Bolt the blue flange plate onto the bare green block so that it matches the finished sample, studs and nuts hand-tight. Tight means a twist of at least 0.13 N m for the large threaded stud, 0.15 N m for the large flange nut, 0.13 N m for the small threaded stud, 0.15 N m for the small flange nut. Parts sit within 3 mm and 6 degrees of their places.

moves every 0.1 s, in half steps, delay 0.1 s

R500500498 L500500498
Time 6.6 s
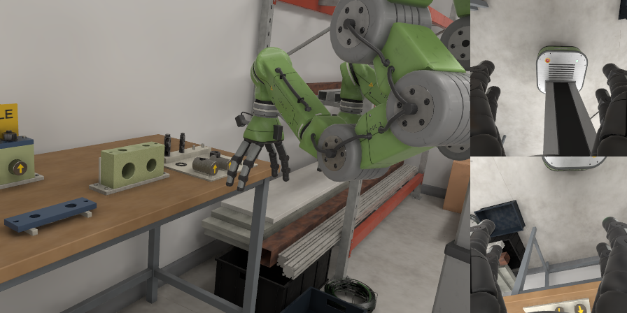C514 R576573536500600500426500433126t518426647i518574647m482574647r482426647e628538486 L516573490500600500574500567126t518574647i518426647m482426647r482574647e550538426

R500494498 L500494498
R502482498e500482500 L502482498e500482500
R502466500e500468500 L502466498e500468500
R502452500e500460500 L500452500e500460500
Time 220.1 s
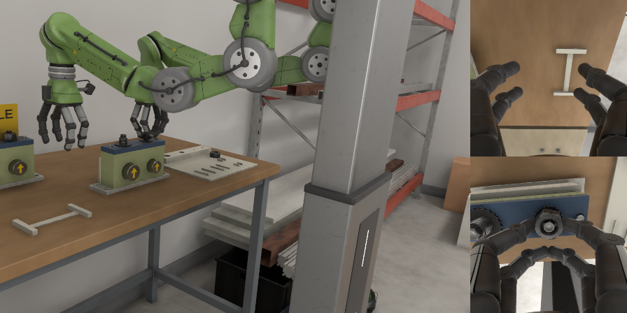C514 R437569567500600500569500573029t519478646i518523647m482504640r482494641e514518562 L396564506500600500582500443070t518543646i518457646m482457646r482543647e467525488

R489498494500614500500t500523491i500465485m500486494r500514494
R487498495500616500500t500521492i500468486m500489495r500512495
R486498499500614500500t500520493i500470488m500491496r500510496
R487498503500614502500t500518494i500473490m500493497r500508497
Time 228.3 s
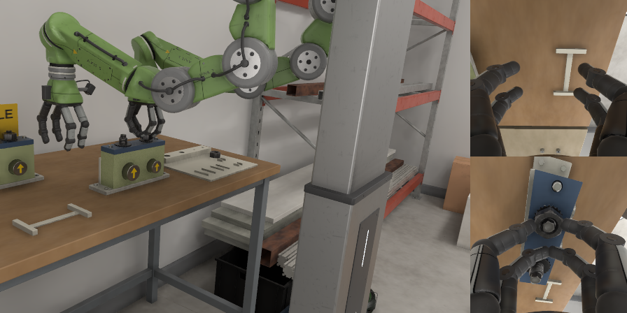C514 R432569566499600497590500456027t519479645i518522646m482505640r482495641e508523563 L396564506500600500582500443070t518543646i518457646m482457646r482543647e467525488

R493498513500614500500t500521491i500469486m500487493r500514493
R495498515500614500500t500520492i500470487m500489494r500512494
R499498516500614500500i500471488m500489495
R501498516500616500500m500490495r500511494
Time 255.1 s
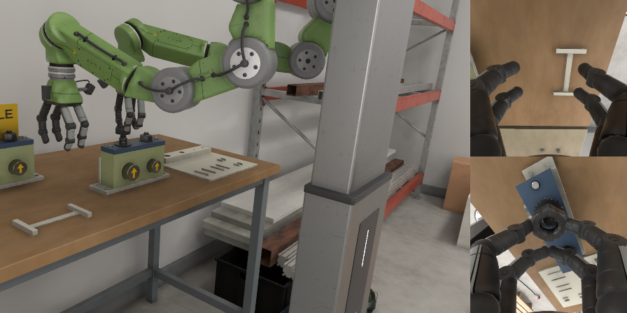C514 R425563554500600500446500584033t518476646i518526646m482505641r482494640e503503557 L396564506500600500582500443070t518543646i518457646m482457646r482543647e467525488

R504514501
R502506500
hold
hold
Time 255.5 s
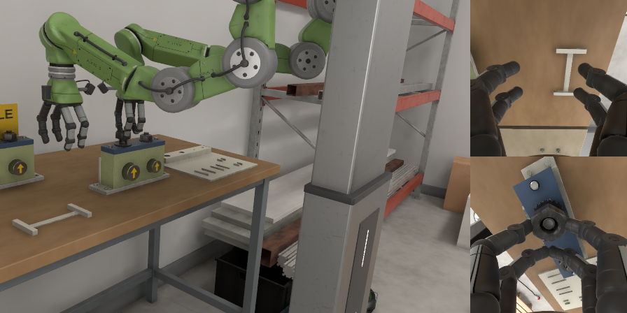C514 R425566554500600500445500584033t518476646i518525646m482505641r482494640e503505557 L396564506500600500582500443070t518543646i518457646m482457646r482543647e467525488

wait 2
R504498501
R503498503
hold
Rt501522492i499468487
Ri499468487
Ri499468487
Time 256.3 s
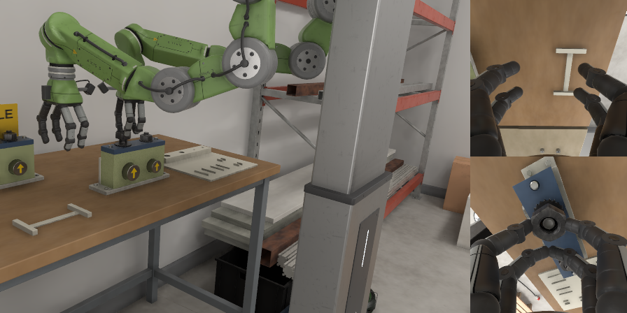C514 R425566554500600500445500584033t518476646i518525646m482505641r482494640e503505557 L396564506500600500582500443070t518543646i518457646m482457646r482543647e467525488

R504498501500504500500i499468487
R504498499500518500500i499468487
R505498495500536500500i499468487
R504498489500570500500
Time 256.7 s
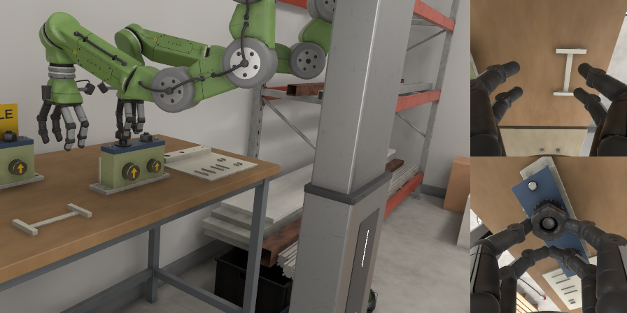C514 R425566553500600500453500588033t519476646i518525646m482505641r482494640e503505557 L396564506500600500582500443070t518543646i518457646m482457646r482543647e467525488

R503498484500600500500
R501498484500614500500
R499498485502616500500
R495498487502616500500
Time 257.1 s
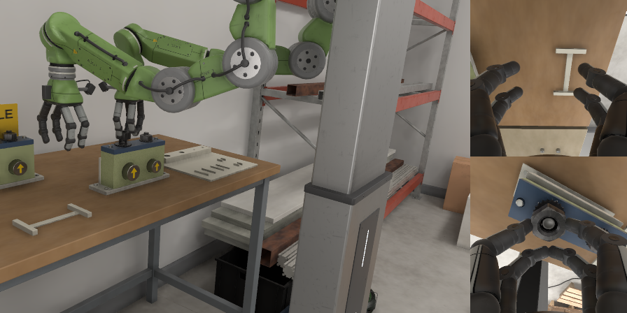C514 R426566550501600499523501597033t519476646i518525646m482505641r482494640e502508556 L396564506500600500582500443070t518543646i518457646m482457646r482543647e467525488

R493498486500616502500
R490498490500618502500
R487498493500616500500
R486498497500616500500
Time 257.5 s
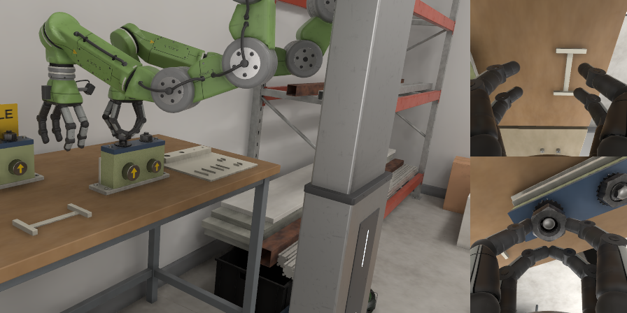C514 R423566547500600499589501547033t519476646i518525646m482505641r482494640e501511555 L396564506500600500582500443070t518543646i518457646m482457646r482543647e467525488

R486498499500616500500
R487498503500618500500
R488498508500618500500
R490498510500616500500
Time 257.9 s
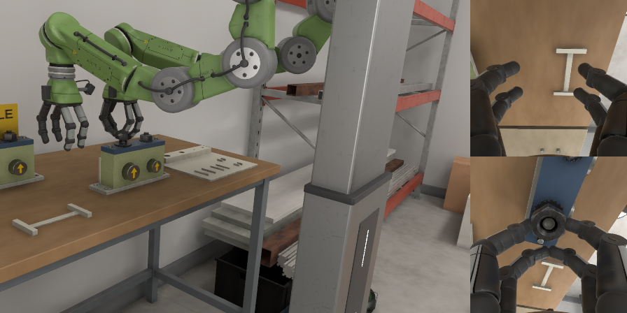C514 R419566547500600500593500463033t519476646i518525646m482505641r482494640e497513554 L396564506500600500582500443070t518543646i518457646m482457646r482543647e467525488

R493498513500616500500
R495498515500618500500
R498498518500616500500
R503498517500616500500
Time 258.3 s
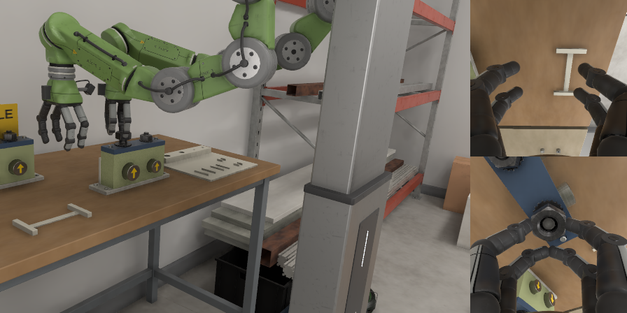C514 R417566550500600500533500406033t519476646i518525646m482505641r482494640e494513555 L396564506500600500582500443070t518543646i518457646m482457646r482543647e468525488

R506498518500616500500
R509498516500616500500
R513498517500616500500
R516498514500616500500
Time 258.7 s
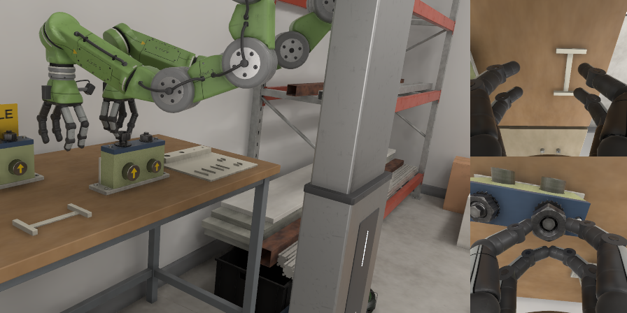C514 R417566554500600500451500413033t519476647i518525646m482505641r482494640e494515557 L396564506500600500582500443070t518543646i518457646m482457646r482543647e468525488

R518498510500616500500
R519498506500616500500
R520498504500616500500
R520498500500616500500
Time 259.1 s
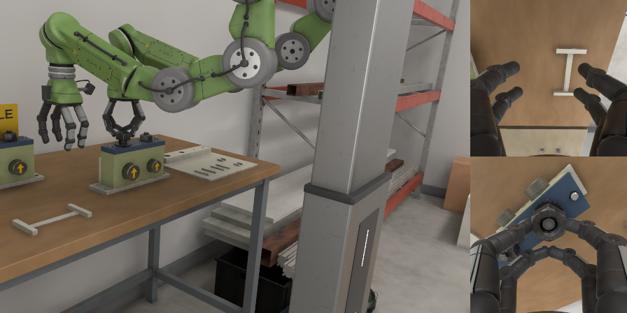C514 R420566556500600500402500480033t519476646i518525646m482505641r482494640e496519558 L396564506500600500582500443070t518543646i518457646m482457646r482543647e468525488

R521498498498612500500
R517498496498598500500
R513498495500576500500
R509498498500542500500
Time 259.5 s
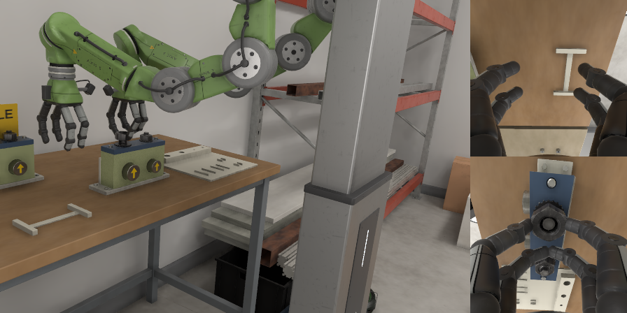C514 R424566555500600500415500553033t519476646i518525646m482505641r482494640e499523558 L396564506500600500582500443070t518543646i518457646m482457646r482543647e467525488

R504498499500514500500
hold
hold
Rt500517494i501476491m500493496r500507496
Rt500506498i500491498m500497499r500503499
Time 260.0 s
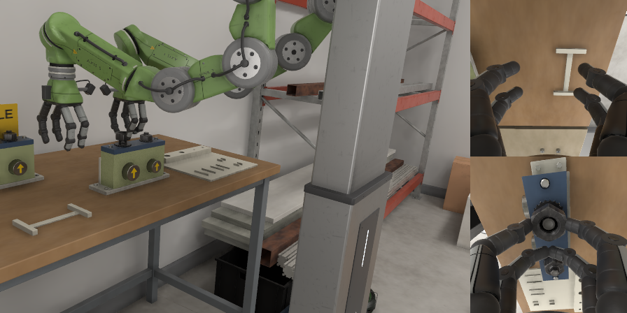C514 R424566554500600500422500563035t519475647i518526647m482506641r482494641e499523557 L396564506500600500582500443070t518543646i518457646m482457646r482543647e467525488

Rt500499500i500501500m500501500r500499500
Rt500499500i500501500m500501500r500499500
Rt500499500i500502500m500502500r500498500
R504498501500498500500t500498500i500502500m500502500r500498500
R503498503500496500500t500495500i500505500m500508502r500492502
R503500503500490500500t500491500i500508500m500520504r500481504
R500500502500472500500t500494500i500505500m500520505r500480505
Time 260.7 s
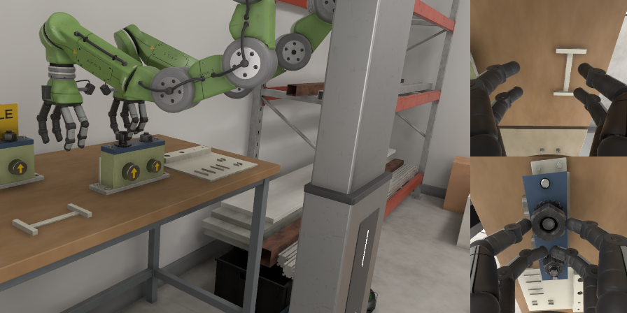C514 R424566555500600500421500562042t519471647i518529647m482510642r482490641e499523557 L396564506500600500582500443070t518543646i518457646m482457646r482543647e467525488

R497498503500452500500t500499500i500501500m500516503r500484503
R493496505500424502500
R489498504500400502500m500505501r500495501
R487498501500388500500
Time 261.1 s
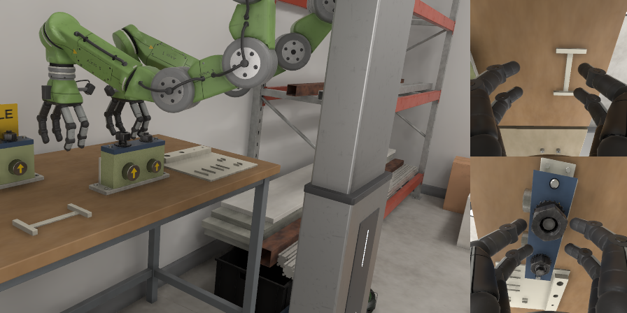C514 R423566555500600500405500531051t519467647i518533647m482530646r482470646e498522558 L396564506500600500582500443070t518543646i518457646m482457646r482543647e467525488

R486498499500384500500
R487498495500386500500m500501500
R490498492500386502500
R492498488500386502500
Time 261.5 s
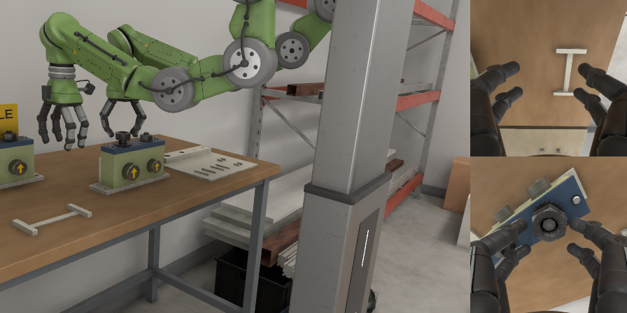C514 R419566555500600500413500451050t519467647i518533647m482533647r482467647e495518557 L396564506500600500582500443070t518543646i518457646m482457646r482543647e467525488

R495496487500386500500e491476494 Le498502502
R497496485500384500500
R499498484500386502500
R506500483500386502500
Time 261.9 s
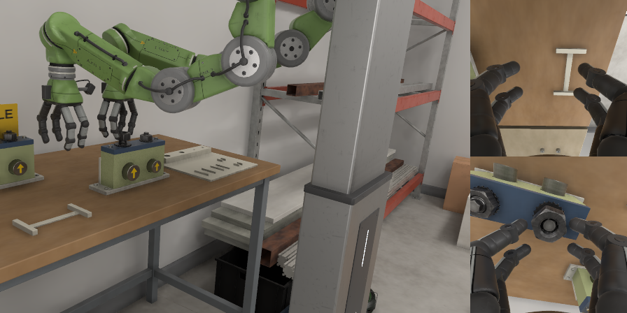C514 R417566552500600500479500402050t519467647i518533647m482533647r482467647e494514556 L396564506500600500582500443070t518543646i518457646m482457646r482543647e467525488

R507498485500386502500
R511498486500386500500
R515498487502386500500
R519498490502384500500
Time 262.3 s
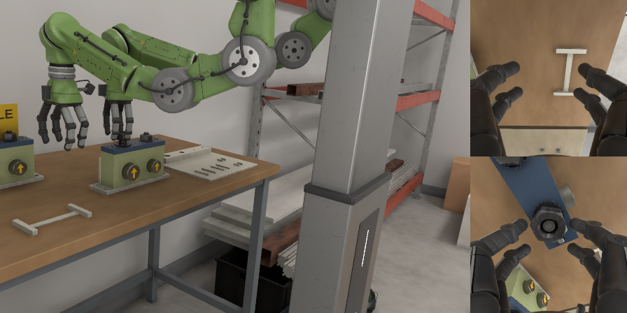C514 R418566549500600499559500419050t519467647i518533647m482533647r482467647e495513555 L396564506500600500582500443070t518543646i518457646m482457646r482543647e467525488

R520498494500386500500
R519498498500386500500
R520500500500386500500
R520498504500386500500
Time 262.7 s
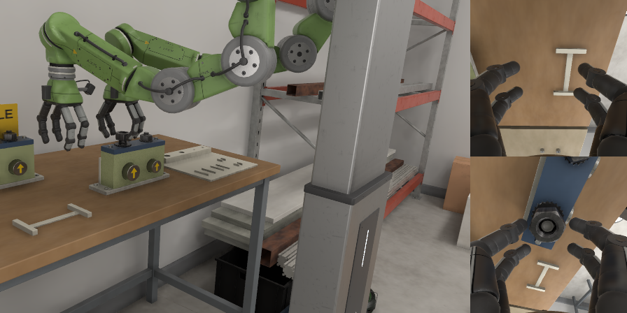C514 R421566547500600500600500491050t519467647i518533647m482533647r482467647e498513554 L396564506500600500582500443070t518543646i518457646m482457646r482543647e467525488

R519498506500386500500
R516498510500386500500
R516500514500386500500
R511498515500386500500
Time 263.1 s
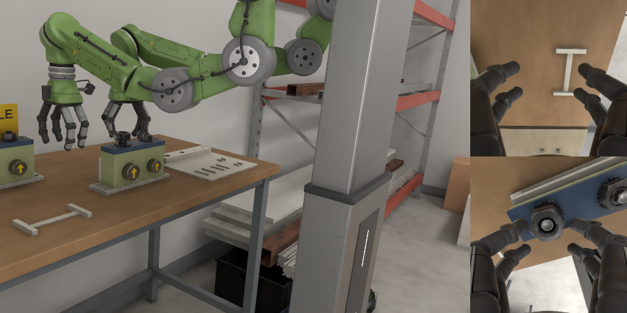C514 R424566548500600500573500568050t519467647i518533647m482533647r482467647e501512555 L396564506500600500582500443070t518543646i518457646m482457646r482543647e467525488

R509498516500386500500
R506498518500386500500
R503498517500390500500
R499498514500404500500
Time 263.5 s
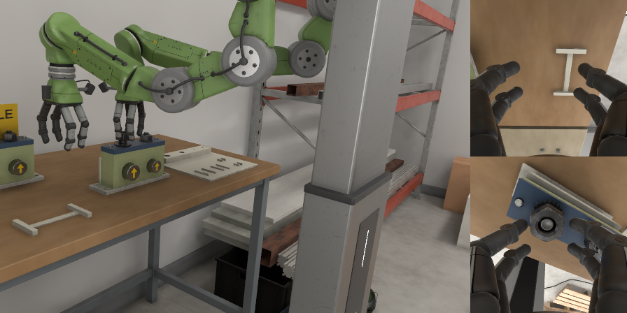C514 R426566551500600500498500600050t519467647i518533647m482533647r482467647e503510556 L396564506500600500582500443070t518543646i518457646m482457646r482543647e467525488

R500498510500426500500
R501498506500458502500
hold
R504500501500498500500
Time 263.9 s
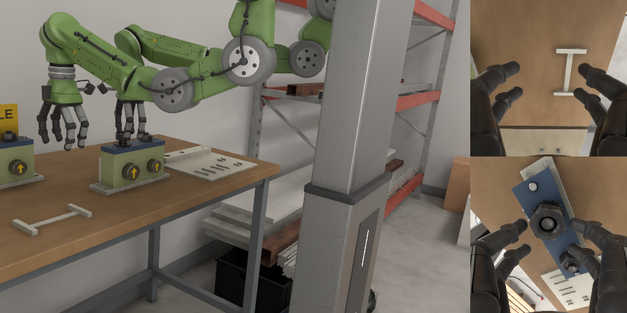C514 R425566554500600500446500584050t519467647i518533647m482533647r482467647e503507557 L396564506500600500582500443070t518543646i518457646m482457646r482543647e467525488

hold
Rt500503500i500497500m500497500r500503500
R502498498500504500500t500509500i500491500m500491500r500509500
R502498498500510500500t500503499i500495499m500495499r500505499
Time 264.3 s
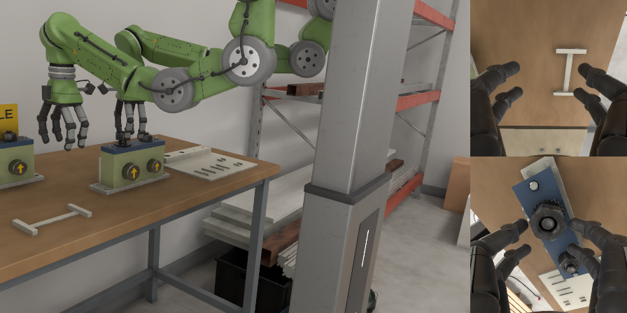C514 R425566554500600500446500584047t519469647i518532647m482532647r482469647e503507557 L396564506500600500582500443070t518543646i518457646m482457646r482543647e467525488

R505498497500528500500t500512496i500482495m500482495r500518495
R506498493500548500500t500522492i500469488m500470488r500530488
R506498489500578500500t500529488i500462482m500464483r500535483
R505496485500602502500m500477488r500523488
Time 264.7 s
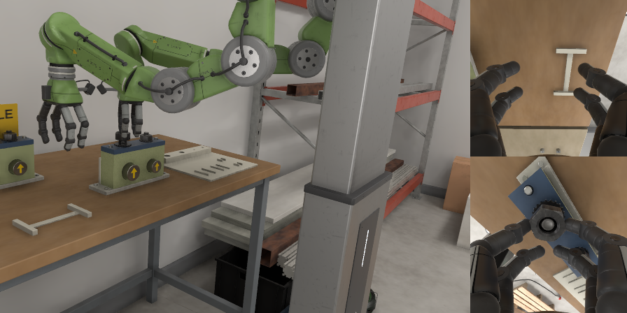C514 R425567552501600500470500595036t519474646i518526646m482507640r482493639e503508557 L396564506500600500582500443070t518543646i518457646m482457646r482543647e467525488

R501496484500612502500t500530489i500461482m500484493r500516493
R497496485500614500500t500528490i500463484m500486494r500514494
R495496487500614500500t500526491i500464485m500487495r500513495
R492498488502614500500t500523492i500467487m500490496r500509496
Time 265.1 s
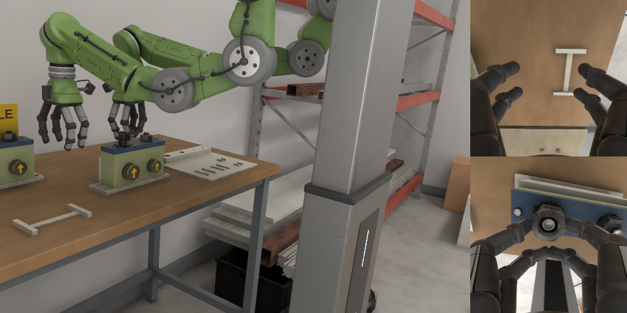C514 R425567549500600500549500587035t519475646i518526646m482505640r482495640e502511555 L396564506500600500582500443070t518543646i518457646m482457646r482543647e467525488

R490498492500616500500t500519494i500472490m500495498r500505498
R487498495500616500500t500515496i500477493m500499500r500501500
R486498497500616500500t500513496i500480494m500503501r500497501
R487498501502614500500t500511497i500483495m500505502r500495502
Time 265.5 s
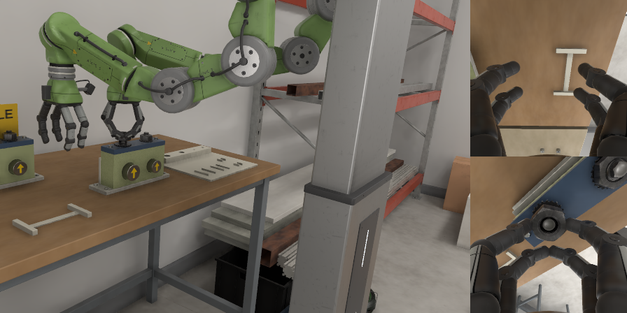C514 R422566547500600500598500521036t519475647i518527647m482507641r482494641e499513554 L396564506500600500582500443070t518543646i518457646m482457646r482543647e467525488

R487498505500614500500t500509497i500486496m500507502r500493502
R488498508500614500500t500508498i500487497m500506502r500494502
R490498510500616500500
R493498513500616500500t500512497i500483495m500498499r500502499
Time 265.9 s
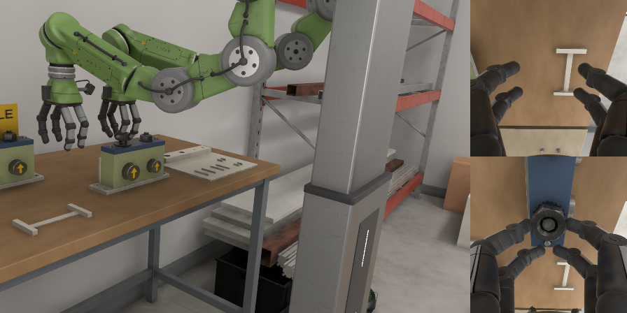C514 R418567548500600500581500441037t519474647i518527647m482513644r482487643e495513554 L396564506500600500582500443070t518543646i518457646m482457646r482543647e467525488

R495498515500614500500t500514496i500479494m500494498r500506498
R499498516500614500500t500515495i500479493m500493497
R503498517502616500500t500514496i500480494m500496499
R506498518500614500500t500513496i500482494m500501500r500499500
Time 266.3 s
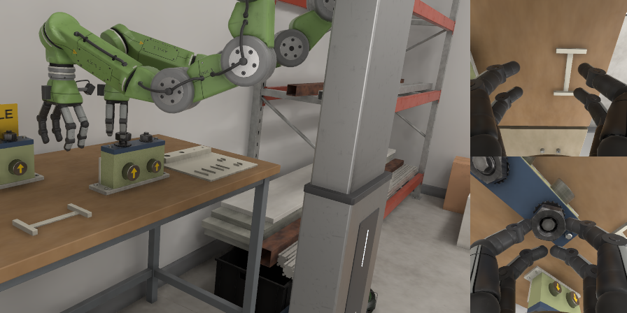C514 R417567551500600500509500400036t519474647i518526647m482508641r482491642e493514555 L396564506500600500582500443070t518543646i518457646m482457646r482543647e467525488

R509498516500614500500t500511497i500484496m500504502r500497502
R513498515500614500500t500510497i500486496m500506502r500495502
R516498512500614500500t500509498i500487497m500505502r500495502
R518498510500614500500i500488497
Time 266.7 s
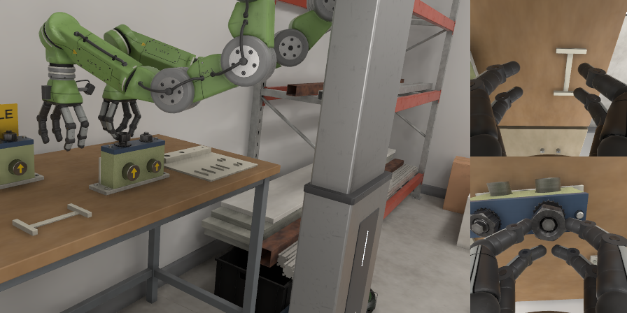C514 R418567554500600500432500427037t519474647i518527647m482512643r482488643e494516557 L396564506500600500582500443070t518543646i518457646m482457646r482543647e467525488

R519498506500616500500t500510497i500487496r500499500
R520500504500614500500i500486496m500499500r500501500
R520500500500614500500i500485496r500501499
R521498498500610500500t500511497i500483495m500497499r500503499
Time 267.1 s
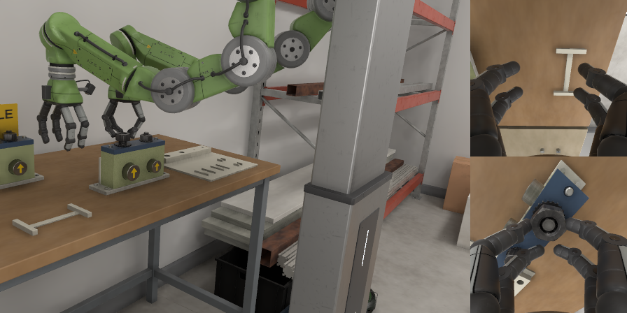C514 R421567555500600500400500502037t518474647i518527647m482513644r482487644e497520558 L396564506500600500582500443070t518543646i518457646m482457646r482543647e467525488

R517498496500596500500
R513498495498576500500
R509498498500542500500i500484496m500501500r500499500
R504498501500514500500t500510497i500485496
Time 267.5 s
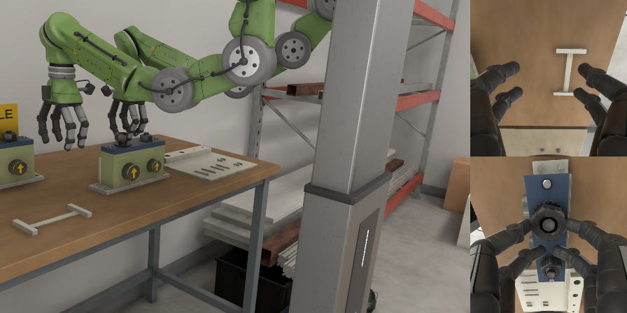C514 R424567554500600500421500561037t518474647i518527647m482511643r482489643e499523557 L396564506500600500582500443070t518543646i518457646m482457646r482543647e467525488

Rt500509497i500486496m500502500r500498500
hold
R504498501t500508498i500489497m500499500r500500501
R504498501500496500500t500503499i500496499m500499500r500501500
R502498500500490500500t500499500i500501500m500500501r500501500
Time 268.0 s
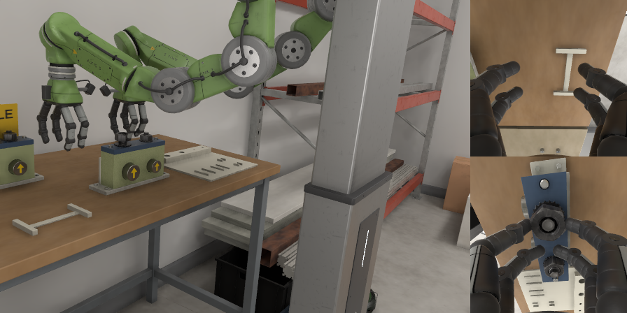C514 R424567554500600500422500563037t518474647i518527647m482513643r482487643e499523557 L396564506500600500582500443070t518543646i518457646m482457646r482543647e467525488

R500498502500474500500i500501500m500502500r500499500
R497498503500452500500t500498500i500502500m500503500r500497500
R493498505500422500500t500498500i500503500m500503500r500496500
R489498506500400500500t500495500i500505500m500509501r500491501
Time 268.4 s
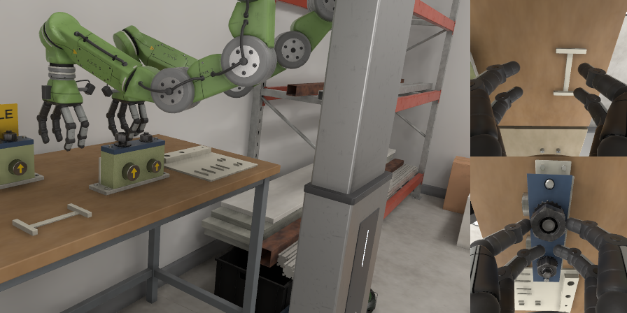C514 R423567555500600500412500547040t518472647i518528647m482514643r482487643e499522557 L396564506500600500582500443070t518543646i518457646m482457646r482543647e467525488

R487498503500390500500t500494500i500506500m500515502r500485502
R486498499500386502500t500497500i500503500m500515503r500486503
R487498493500384502500i500501500r500489502
R490498492500384500500m500506501
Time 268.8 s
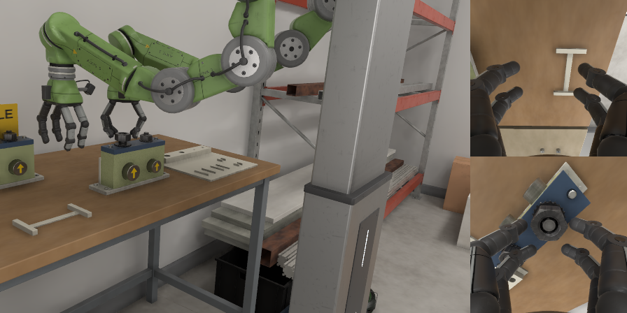C514 R420567555500600500404500471051t518467647i518534647m482527645r482473645e496519558 L396564506500600500582500443070t518543646i518457646m482457646r482543647e467525488

R492498488500386500500
R493498486500386502500r500498500
R497498485500386502500
R501498484500386500500
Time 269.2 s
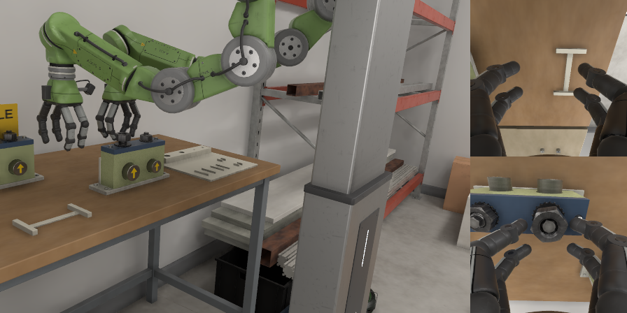C514 R417567553500600500458500409051t518467647i518534647m482533646r482468646e494515557 L396564506500600500582500443070t518543646i518457646m482457646r482543647e467525488

R506498483500386500500
R508496483500386502500
R511498486500386502500
R515498487500384500500
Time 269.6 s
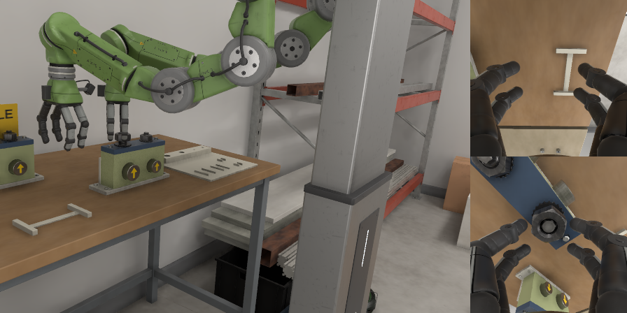C514 R417567549500600500540500408051t518467647i518534647m482533646r482467646e494514555 L396564506500600500582500443070t518543646i518457646m482457646r482543647e467525488

R517498489502386500500
R520498494502386500500
R519498498500386500500
R520498500500386500500
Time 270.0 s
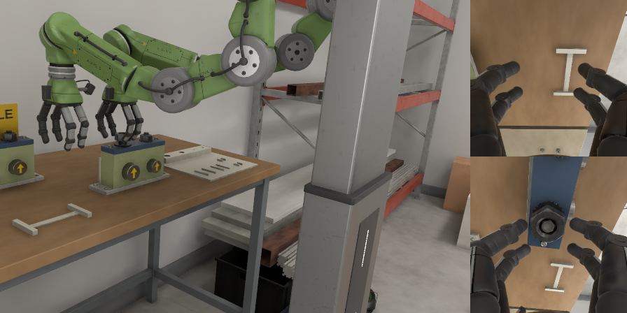C514 R420567547500600500595500469051t518467647i518534647m482533646r482467646e497514554 L396564506500600500582500443070t518543646i518457646m482457646r482543647e467525488

R520500502500386500500
R519500506500386500500
R518498510500384500500
R516498514500386500500
